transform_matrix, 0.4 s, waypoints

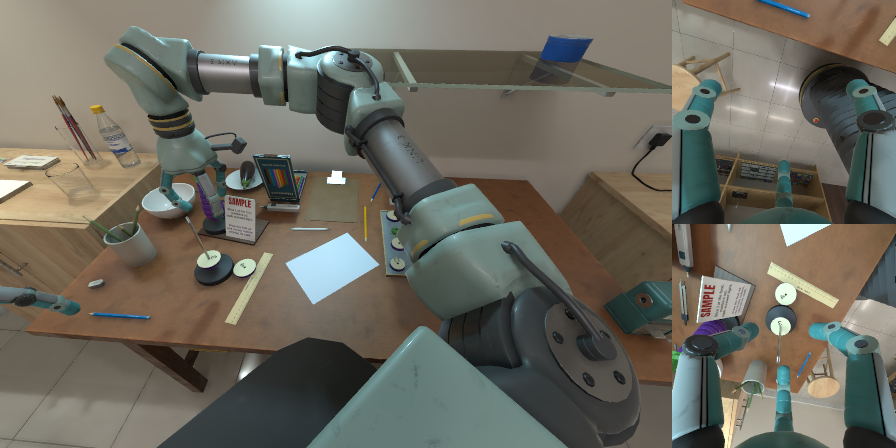R 563 -123 230, 1 0 -100, -52 85 0, 65, tips 0 -41 147, 35 20 147, -36 20 146. L 479 200 210, 0 0 -100, 0 -100 0, 142, tips 0 82 147, 71 -41 147, -71 -41 147. Base. Head -41 43. Camera 89 -54 549, 55 -48 -69, -66 -75 0
right matrix: -0.852 -0.524 0.006 0.563 -0.524 0.852 -0.002 -0.123 -0.004 -0.005 -1.000 0.230; gripper: 0.065; thumb: 0.000 -0.041 0.147; index: 0.035 0.020 0.147; middle: -0.036 0.020 0.146
left matrix: 1.000 0.000 -0.002 0.479 0.000 -1.000 -0.001 0.200 -0.002 0.001 -1.000 0.210; gripper: 0.142; thumb: 0.000 0.082 0.147; index: 0.071 -0.041 0.147; middle: -0.071 -0.041 0.147
base: 0.000 0.000 0.000
head: -0.719 0.751

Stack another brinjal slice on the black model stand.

right matrix: -0.610 -0.792 -0.013 0.546 -0.792 0.611 -0.014 -0.146 0.019 0.002 -1.000 0.185; gripper: 0.066; index: 0.035 0.021 0.147
left matrix: 1.000 0.000 -0.002 0.479 0.000 -1.000 0.000 0.201 -0.002 0.000 -1.000 0.210
